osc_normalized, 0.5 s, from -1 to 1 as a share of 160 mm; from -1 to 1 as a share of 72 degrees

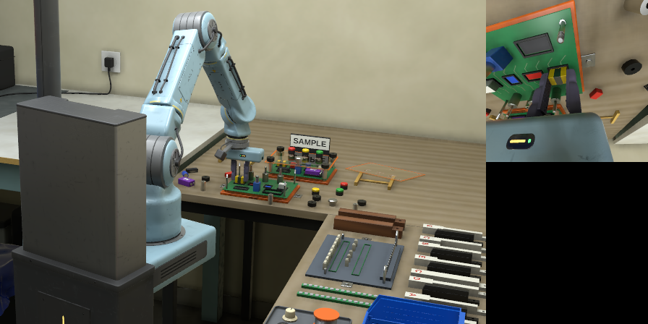R 583 85 38, -1 0 -100, -24 97 0, 24. Base. Camera -1338 -1069 775, 82 48 -30, 52 -85 4

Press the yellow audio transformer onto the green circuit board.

[0.001, 0.001, -0.076, 0.000, 0.000, 0.000, 1.00, 0.000, 0.000, 0.000]
